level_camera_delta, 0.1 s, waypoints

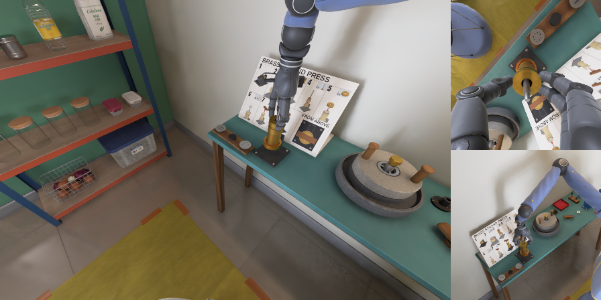R 179 387 538, 0 100 1, 6 -1 100, 49, tips 0 -36 176, 15 35 178, -15 36 178. Camera 570, -1 71 71, 100 1 0

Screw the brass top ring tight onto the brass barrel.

R501500500500500500510t500494500i500506500m500505500
